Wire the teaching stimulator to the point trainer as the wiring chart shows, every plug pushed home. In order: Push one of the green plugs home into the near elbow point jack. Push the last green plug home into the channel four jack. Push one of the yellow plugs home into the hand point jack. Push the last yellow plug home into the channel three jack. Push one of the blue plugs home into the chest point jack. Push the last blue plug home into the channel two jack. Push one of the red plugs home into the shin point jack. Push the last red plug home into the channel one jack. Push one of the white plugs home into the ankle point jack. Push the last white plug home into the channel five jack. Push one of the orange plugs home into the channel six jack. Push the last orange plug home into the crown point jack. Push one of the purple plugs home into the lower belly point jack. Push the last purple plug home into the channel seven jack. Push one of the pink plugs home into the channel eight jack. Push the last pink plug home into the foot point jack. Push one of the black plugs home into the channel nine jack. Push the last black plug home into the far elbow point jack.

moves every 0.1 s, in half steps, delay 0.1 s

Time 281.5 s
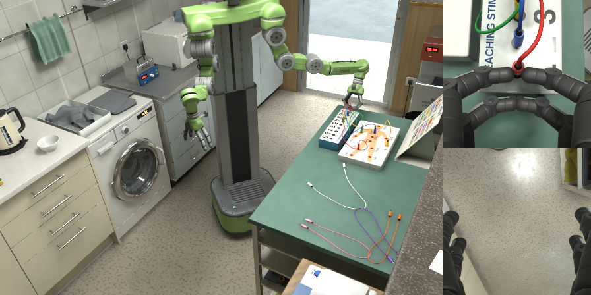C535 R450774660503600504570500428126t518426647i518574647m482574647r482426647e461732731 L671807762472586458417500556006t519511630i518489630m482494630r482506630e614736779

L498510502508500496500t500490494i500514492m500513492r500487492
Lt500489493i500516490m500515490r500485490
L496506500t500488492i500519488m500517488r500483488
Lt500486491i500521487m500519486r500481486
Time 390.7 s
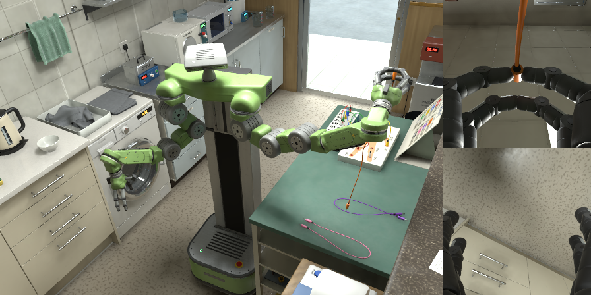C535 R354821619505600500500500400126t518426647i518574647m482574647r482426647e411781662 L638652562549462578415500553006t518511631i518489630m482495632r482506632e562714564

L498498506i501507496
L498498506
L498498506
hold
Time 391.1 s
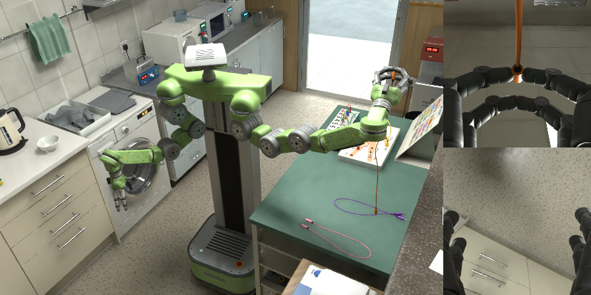C535 R354821619505600500500500400126t518426647i518574647m482574647r482426647e411781662 L637652563549462578415500553006t518511630i518489630m482495632r482506632e562714564

hold
hold
hold
hold
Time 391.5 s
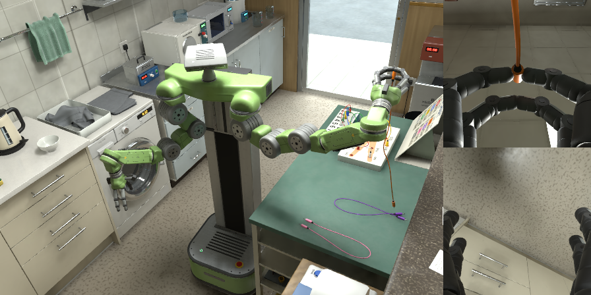C535 R354821619505600500500500400126t518426647i518574647m482574647r482426647e411781662 L637652563549462578415500553006t518511630i518489630m482495632r482506632e562714564

hold
hold
hold
hold
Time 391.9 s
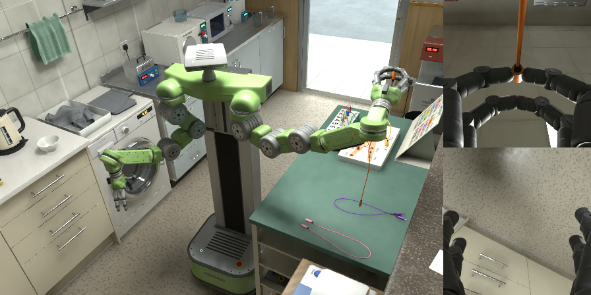C535 R354821619505600500500500400126t518426647i518574647m482574647r482426647e411781662 L637652563549462578415500553006t518511630i518489630m482495632r482506632e562714564

hold
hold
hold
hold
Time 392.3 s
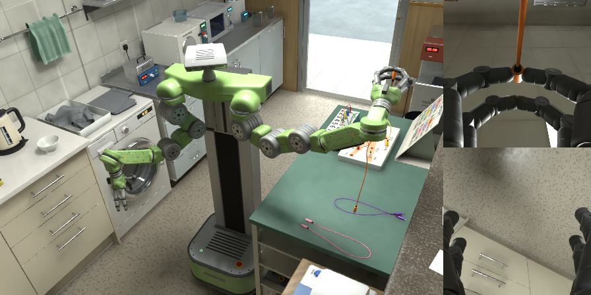C535 R354821619505600500500500400126t518426647i518574647m482574647r482426647e411781662 L637652563549462578415500553006t518511630i518489630m482495632r482506632e562714564

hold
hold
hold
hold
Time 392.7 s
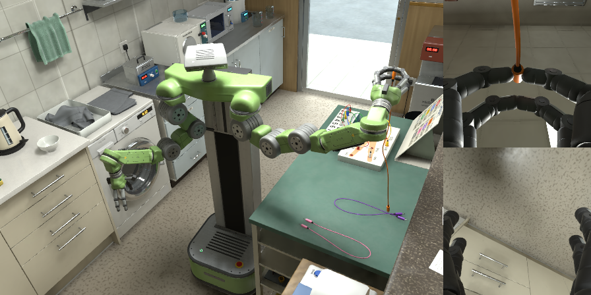C535 R354821619505600500500500400126t518426647i518574647m482574647r482426647e411781662 L637652563549462578415500553006t518511630i518489630m482495632r482506632e562714564

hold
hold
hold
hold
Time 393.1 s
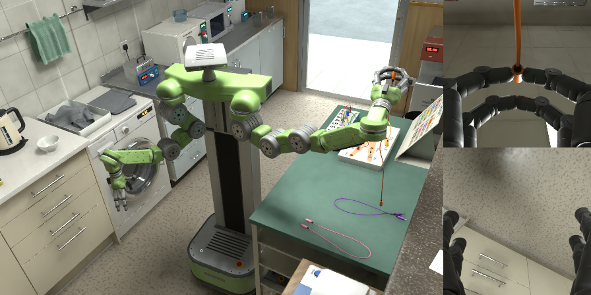C535 R354821619505600500500500400126t518426647i518574647m482574647r482426647e411781662 L637652563549462578415500553006t518511630i518489630m482495632r482506632e562714564

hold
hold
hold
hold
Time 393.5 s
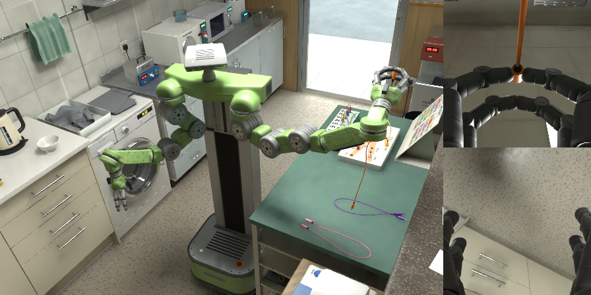C535 R354821619505600500500500400126t518426647i518574647m482574647r482426647e411781662 L637652563549462578415500553006t518511630i518489630m482495632r482506632e562714564

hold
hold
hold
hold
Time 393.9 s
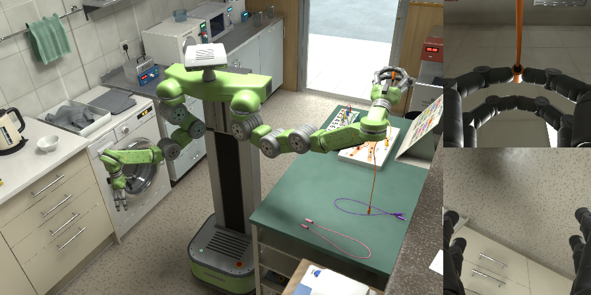C535 R354821619505600500500500400126t518426647i518574647m482574647r482426647e411781662 L637652563549462578415500553006t518511630i518489630m482495632r482506632e562714564

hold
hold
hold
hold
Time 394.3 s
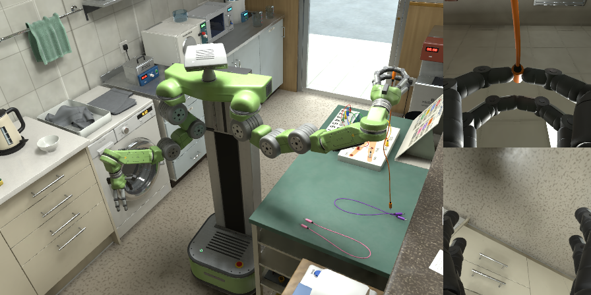C535 R354821619505600500500500400126t518426647i518574647m482574647r482426647e411781662 L637652563549462578415500553006t518511630i518489630m482495632r482506632e562714564

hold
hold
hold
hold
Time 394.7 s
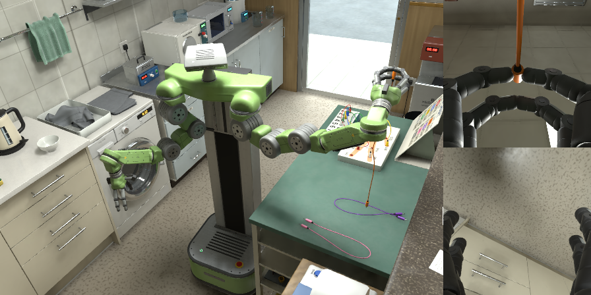C535 R354821619505600500500500400126t518426647i518574647m482574647r482426647e411781662 L637652563549462578415500553006t518511630i518489630m482495632r482506632e562714564

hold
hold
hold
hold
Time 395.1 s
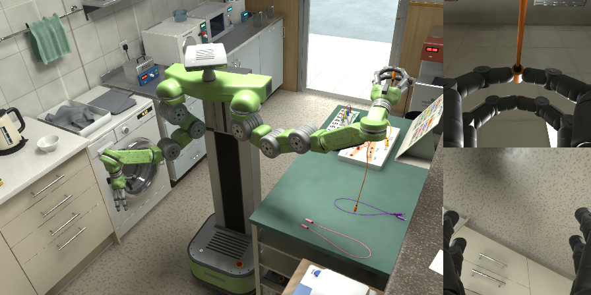C535 R354821619505600500500500400126t518426647i518574647m482574647r482426647e411781662 L637652563549462578415500553006t518511630i518489630m482495632r482506632e562714564

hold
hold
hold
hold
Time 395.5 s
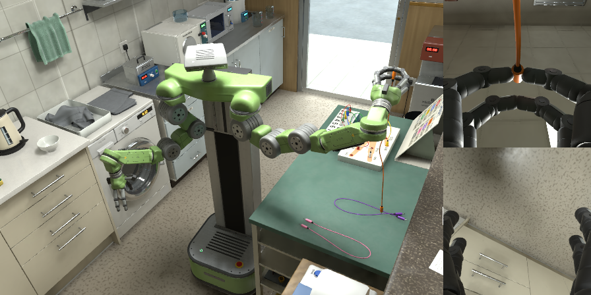C535 R354821619505600500500500400126t518426647i518574647m482574647r482426647e411781662 L637652563549462578415500553006t518511630i518489630m482495632r482506632e562714564

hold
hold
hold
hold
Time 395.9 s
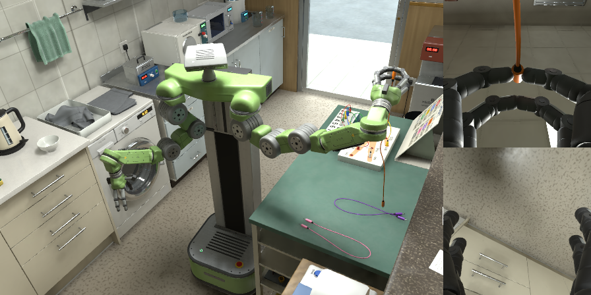C535 R354821619505600500500500400126t518426647i518574647m482574647r482426647e411781662 L637652563549462578415500553006t518511630i518489630m482495632r482506632e562714564

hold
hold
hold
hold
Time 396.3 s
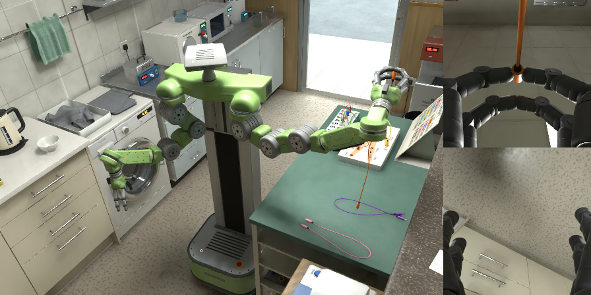C535 R354821619505600500500500400126t518426647i518574647m482574647r482426647e411781662 L637652563549462578415500553006t518511630i518489630m482495632r482506632e562714564

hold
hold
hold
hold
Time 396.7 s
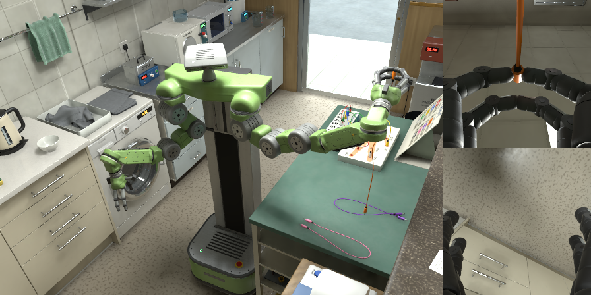C535 R354821619505600500500500400126t518426647i518574647m482574647r482426647e411781662 L637652563549462578415500553006t518511630i518489630m482495632r482506632e562714564

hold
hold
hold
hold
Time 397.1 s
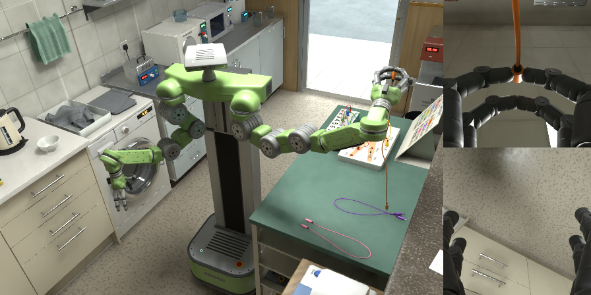C535 R354821619505600500500500400126t518426647i518574647m482574647r482426647e411781662 L637652563549462578415500553006t518511630i518489630m482495632r482506632e562714564

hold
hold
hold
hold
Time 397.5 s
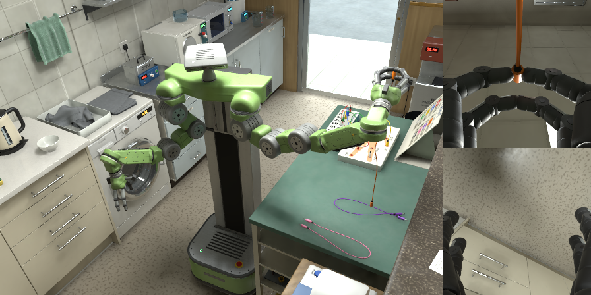C535 R354821619505600500500500400126t518426647i518574647m482574647r482426647e411781662 L637652563549462578415500553006t518511630i518489630m482495632r482506632e562714564

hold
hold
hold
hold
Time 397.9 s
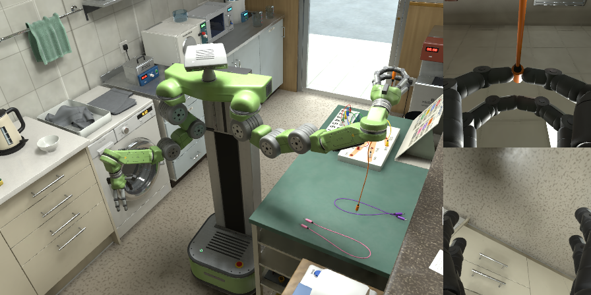C535 R354821619505600500500500400126t518426647i518574647m482574647r482426647e411781662 L637652563549462578415500553006t518511630i518489630m482495632r482506632e562714564

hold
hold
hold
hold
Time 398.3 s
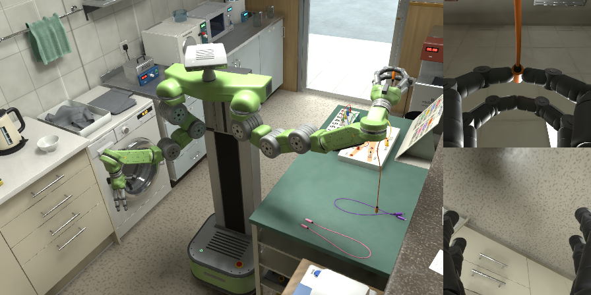C535 R354821619505600500500500400126t518426647i518574647m482574647r482426647e411781662 L637652563549462578415500553006t518511630i518489630m482495632r482506632e562714564

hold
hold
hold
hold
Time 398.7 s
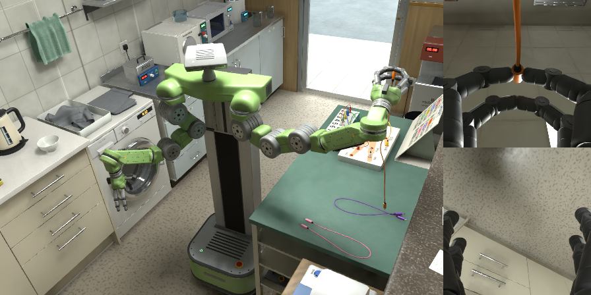C535 R354821619505600500500500400126t518426647i518574647m482574647r482426647e411781662 L637652563549462578415500553006t518511630i518489630m482495632r482506632e562714564

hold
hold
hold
Lt500496498i501507496r500490494
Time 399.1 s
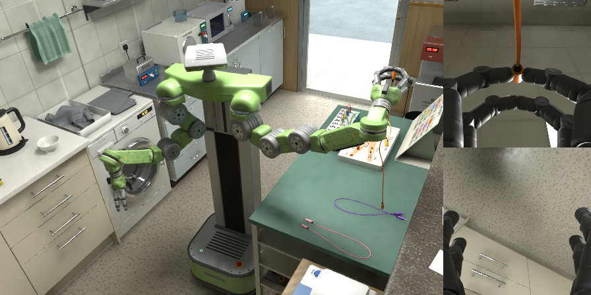C535 R354821619505600500500500400126t518426647i518574647m482574647r482426647e411781662 L637652563549462578415500553006t518511630i518489630m482495632r482506632e562714564

hold
hold
hold
hold
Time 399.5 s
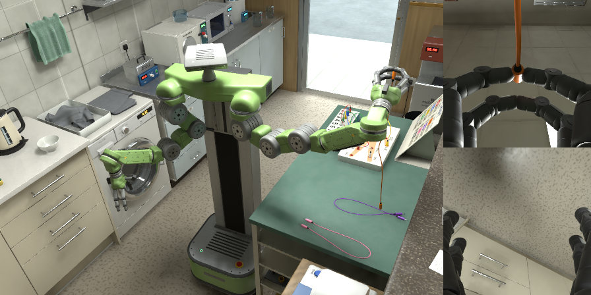C535 R354821619505600500500500400126t518426647i518574647m482574647r482426647e411781662 L637652563549462578415500553006t518511631i518489630m482495632r482506632e562714564

hold
B499499504
B496496514
B493492526
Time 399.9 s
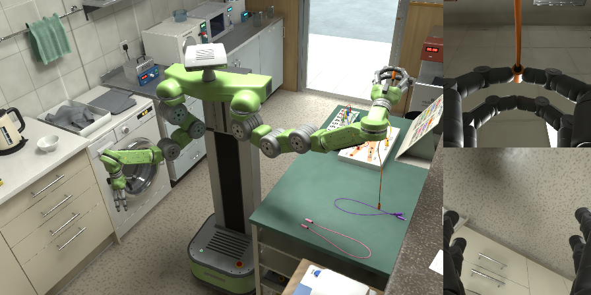C535 R354821617505600501502501400126t518426647i518574647m482574647r482426647e411781661 L639652566548462579414500552006t518511631i518489630m482495632r482506632e564714566

B491489537
B488486546
B485483555
B484480563
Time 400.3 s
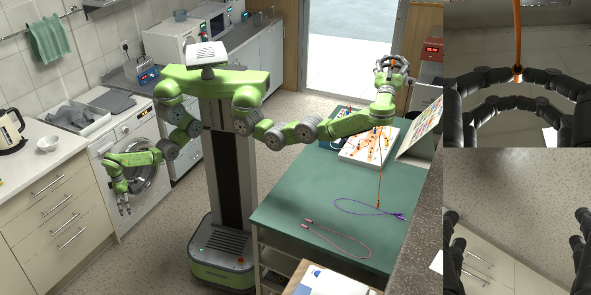C535 R359821608504600501516500401126t518426647i518574647m482574647r482426647e409781660 L648652597536462585408500539006t518511631i518489630m482495632r482506632e573714587

B483478569
B482477574
B481477577
B481476576
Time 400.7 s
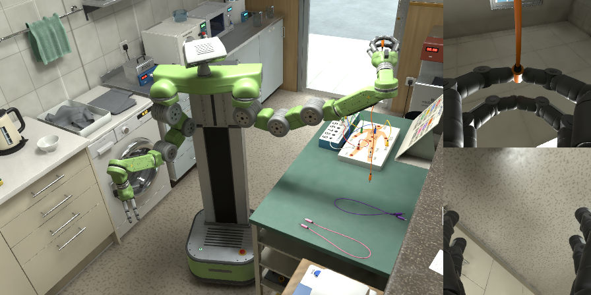C535 R369821595504600502537501407126t518426647i518574647m482574647r482426647e406781656 L653652649516462591402500518006t518511631i518489630m482495632r482506632e583714622

B481476575
B482478573
B483479569
B485481561
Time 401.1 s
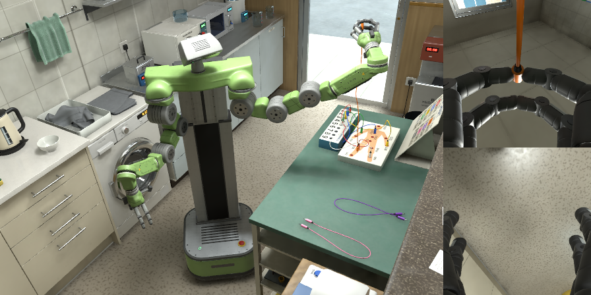C535 R383821584503600503559500419126t518426647i518574647m482574647r482426647e404781652 L645652706494462592400500493006t518511631i518489630m482495632r482506632e584714658

B487484553
B489487545
B491489534
B494493523
